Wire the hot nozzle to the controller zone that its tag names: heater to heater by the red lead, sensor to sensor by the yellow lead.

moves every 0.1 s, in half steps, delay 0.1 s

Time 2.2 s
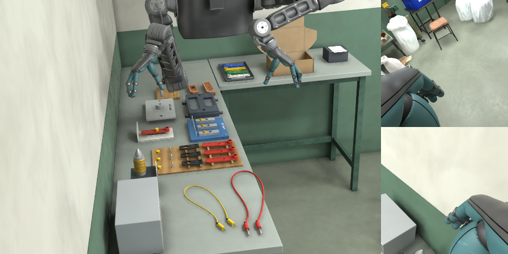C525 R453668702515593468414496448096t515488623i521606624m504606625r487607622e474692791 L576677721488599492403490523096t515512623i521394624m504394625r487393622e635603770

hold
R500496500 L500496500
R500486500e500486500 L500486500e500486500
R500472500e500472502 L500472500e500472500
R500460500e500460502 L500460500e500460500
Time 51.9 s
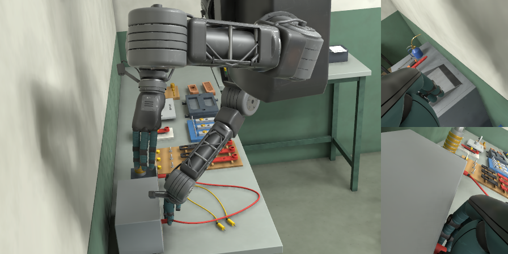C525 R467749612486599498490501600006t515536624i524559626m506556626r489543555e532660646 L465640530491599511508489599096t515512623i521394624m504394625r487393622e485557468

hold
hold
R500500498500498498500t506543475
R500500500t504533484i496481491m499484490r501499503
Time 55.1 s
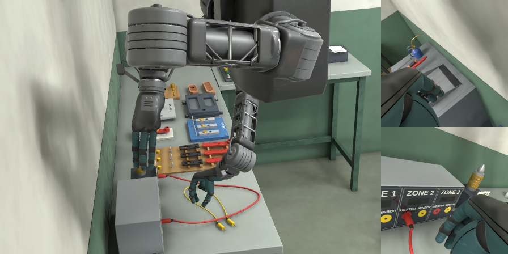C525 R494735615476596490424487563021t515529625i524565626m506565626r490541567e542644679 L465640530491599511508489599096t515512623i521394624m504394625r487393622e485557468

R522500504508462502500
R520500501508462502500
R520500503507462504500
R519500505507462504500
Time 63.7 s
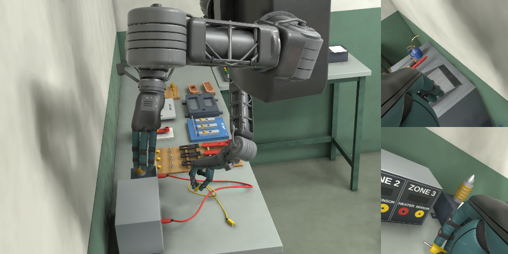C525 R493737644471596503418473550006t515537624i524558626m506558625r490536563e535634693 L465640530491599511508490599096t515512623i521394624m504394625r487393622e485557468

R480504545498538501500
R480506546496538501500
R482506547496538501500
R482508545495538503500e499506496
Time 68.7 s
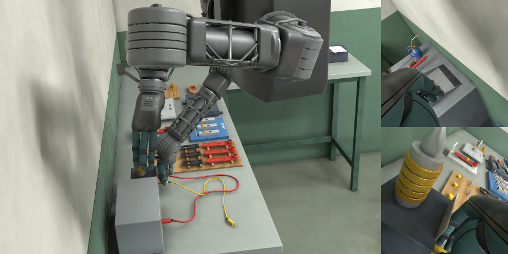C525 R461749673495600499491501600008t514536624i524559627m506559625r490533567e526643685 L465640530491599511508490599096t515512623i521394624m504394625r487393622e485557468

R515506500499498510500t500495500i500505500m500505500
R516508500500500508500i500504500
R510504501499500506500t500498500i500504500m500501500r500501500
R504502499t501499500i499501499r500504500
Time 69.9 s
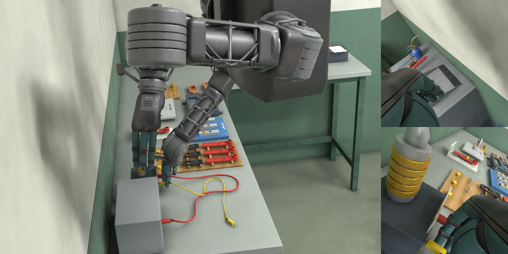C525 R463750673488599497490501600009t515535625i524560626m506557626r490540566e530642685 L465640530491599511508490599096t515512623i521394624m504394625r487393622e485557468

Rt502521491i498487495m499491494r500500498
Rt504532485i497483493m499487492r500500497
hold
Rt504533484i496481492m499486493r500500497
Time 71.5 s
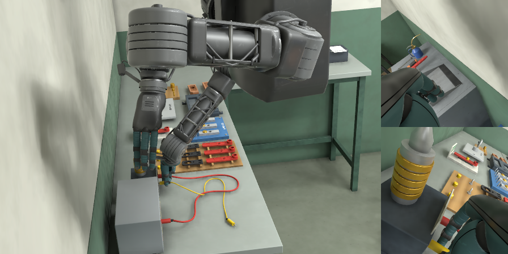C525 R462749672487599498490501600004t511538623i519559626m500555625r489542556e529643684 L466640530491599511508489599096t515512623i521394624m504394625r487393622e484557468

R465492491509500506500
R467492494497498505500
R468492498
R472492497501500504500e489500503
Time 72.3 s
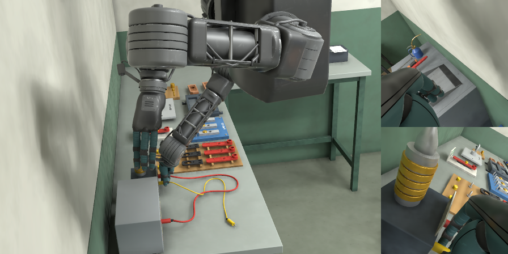C525 R461749672486599500491498600004t510539623i518560626m500557625r490543556e528644684 L465640530491599511508490599096t515512623i521394624m504394625r487393622e485557468

R510502502497500497500
R510502502
hold
R508502502500500498500
hold
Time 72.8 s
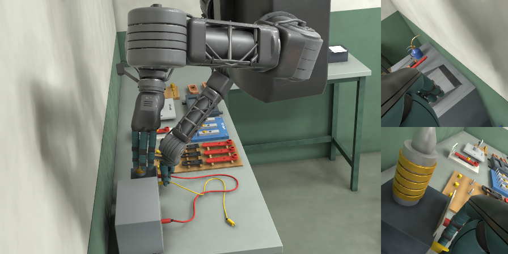C525 R461749672487599498490501600004t512538623i519559626m500556625r490543556e529643685 L465640530491599511508490599096t515512623i521394624m504394625r487393622e485557468

Rt507531484
R504500501t505519492i502487495m505491494r500499503
R500500500t503500499i504499498m505502498r500498508
Rt502491501i503505500m504509500r500499507
R498494500t502490501i502506500m501509501r500499506
R500486500t501490501i502506500m502509501r500499504
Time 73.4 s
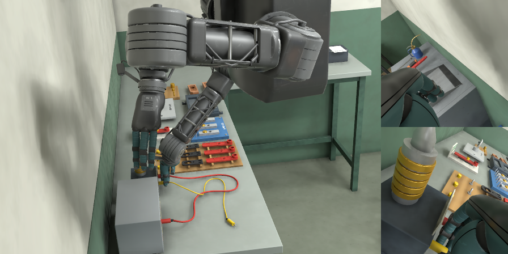C525 R462750673488599498490501600008t514537623i522561625m505558624r490541561e529643685 L465640530491599511508490599096t515512623i521394624m504394625r487393622e485557468

R512480501500500502500t500496500i501502500m501503500
R524470502499500506500m501500500
R538466506499500510500t500501500
R555470510500500515500m500499500e540458531
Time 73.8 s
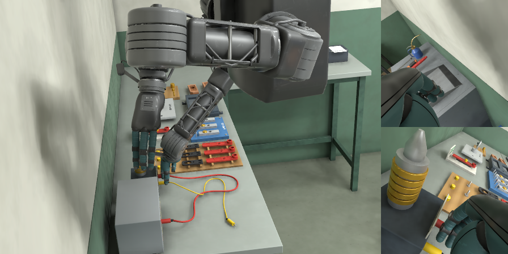C525 R464745672486599497490501600024t515527624i524566625m506567625r490540566e531640688 L465640530491599511508490599096t515512623i521394624m504394625r487393622e485557468

R564480508498500516500e541458527
R558490507498500514500e537468518
R541496502
R518498501499500504500
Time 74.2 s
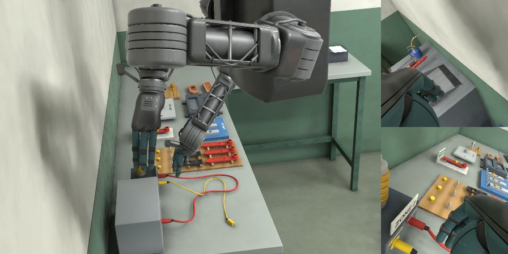C525 R475740675476597497490501600023t515528624i524566626m506566625r490540566e540632693 L465640530491599511508489599096t515512623i521394624m504394625r487393622e485557468

hold
hold
hold
R506496493504494499500t500501500i500499500m500499500
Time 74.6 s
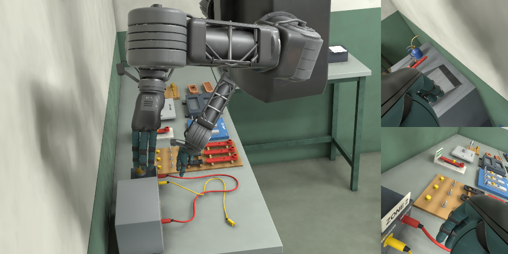C525 R477740675474597496490501600023t515528624i524566626m506566625r490540566e541631694 L465640530491599511508489599096t515512623i521394624m504394625r487393622e485557468

R512492486508486500500
R518488478515478500500
R521486474518472501500
R522486469523470500500
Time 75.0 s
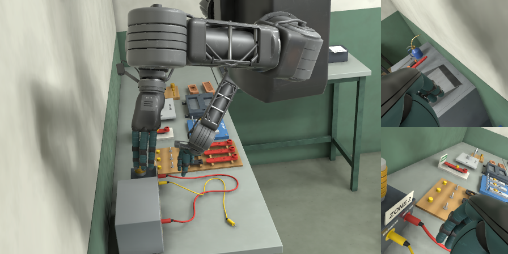C525 R480738672474597500481495598021t515529624i524565626m506565625r490540566e542630693 L465640530491599511508490599096t515512623i521394624m504394625r487393622e485557468

R524488469525470500500
R524488469523470500500
R526488470519470499500e498500500
R527488468516466496500
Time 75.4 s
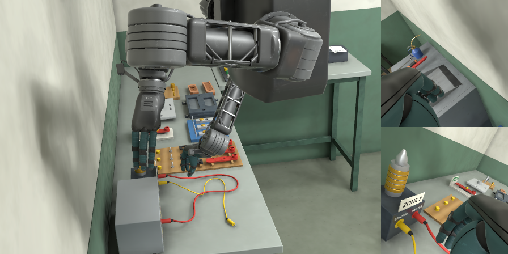C525 R485735666473596510460479589021t515529624i524565626m506565625r490540566e544631692 L465640530491599511508490599096t515512623i521394624m504394625r487393622e485557468

R525490467511464497500
R529492468507464496500
R529492466505464495500
R527494466507464496500
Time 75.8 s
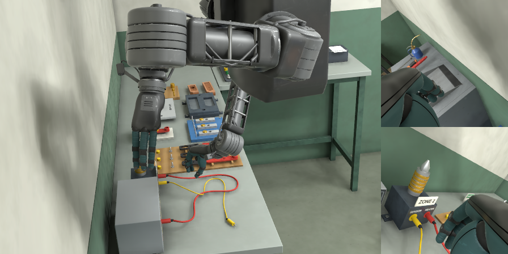C525 R490733659473595512439473574021t515529624i524565626m506565625r490540566e543630694 L465640530491599511508490599096t515512623i521394624m504394625r487393622e485557468

R529496466507462498500
R529496466505462497500
R529496466505464497500
R530498464505464497500
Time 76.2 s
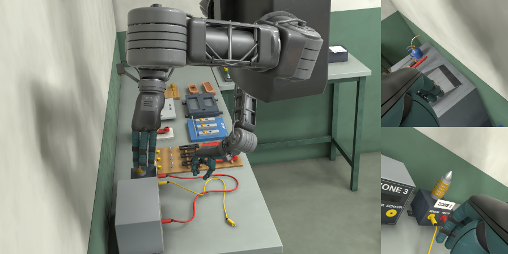C525 R497732652472596509420472553021t515529624i524565626m506565625r490540566e543627696 L465640530491599511508490599096t515512623i521394624m504394625r487393622e485557468

R529500466507462498500
R529502468504462499500
R527502466504462499500e486498507
R529504466502462499500
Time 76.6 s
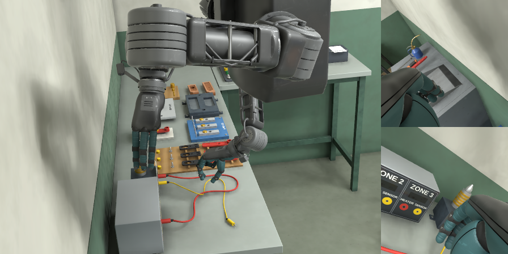C525 R502732645471596506410471531021t515529624i524565626m506565625r490540566e542626697 L465640530491599511508490599096t515512623i521394624m504394625r487393622e485557468

R529504468502462500500
R529506468502462500500
R529508468500464498500
R527508468497464497500
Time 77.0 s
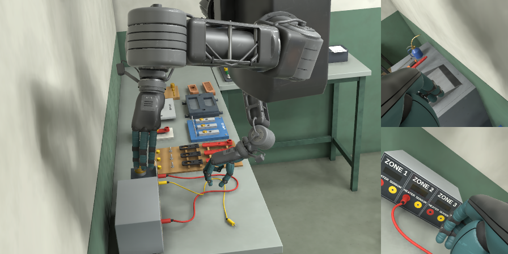C525 R508732638470596500405470504021t515529624i524565626m506565625r490540566e539626697 L465640530491599511508490599096t515512623i521394624m504394625r487393622e485557468

R526508470495462497500
R524510471493462494500
R524512471494464492500
R524512471496464493500
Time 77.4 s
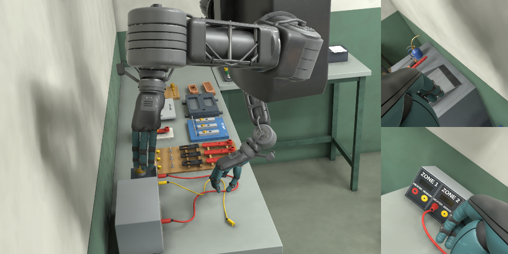C525 R515734630474596489407472476021t515529624i524565626m506565625r490540566e536626699 L465640530491599511508490599096t515512623i521394624m504394625r487393622e485557468

R524514471497464495500
R520512478499470498500
R515510483500480500500
R508506492500490500500
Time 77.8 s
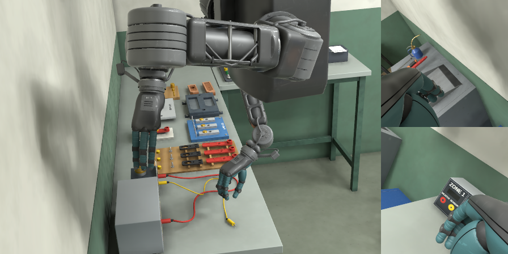C525 R520737624481597482415475454021t515529624i524565626m506565625r490540566e532626699 L465640530491599511508490599096t515512623i521394624m504394625r487393622e485557468

R501502496500496500500
hold
hold
R496514491503500495500
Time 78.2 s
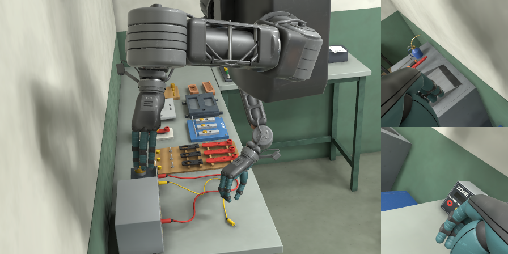C525 R521738623482597481418475449021t515529624i524565626m506565625r490540566e532627699 L465640530491599511508490599096t515512623i521394624m504394625r487393622e485557468

R490532481507500487500
R484552473514500479500
R482566473517500473500
R487564478514500477500
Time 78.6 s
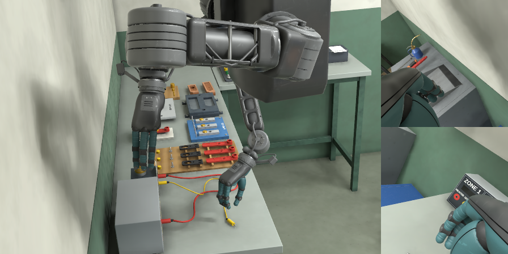C525 R520744620490599487416485448021t515529624i524565626m506565625r490540566e533631696 L465640530491599511508490599096t515512623i521394624m504394625r487393622e485557468

R493554488511500482500
R499536498
R498520500
R501510502
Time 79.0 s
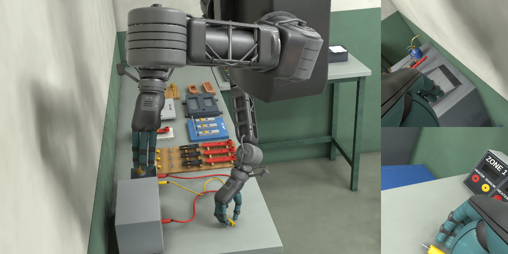C525 R518756617503600494415500447021t515529624i524565626m506565625r490540566e533637690 L465640530491599511508490599096t515512623i521394624m504394625r487393622e485557468

hold
hold
Rt500504500i500495500m500496501
hold
Rt500504500i500494500m500496500
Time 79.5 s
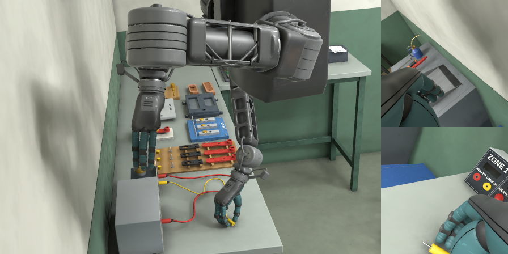C525 R518757617503600494415500447019t515529624i524564626m506564625r490540566e533638690 L465640530491599511508490599096t515512623i521394624m504394625r487393622e485557468

Rt500504500i500494500m500495500
Rt500504500i500494500m500495500
Rt499500500i500499499m500495500
Rt500499500m500495500
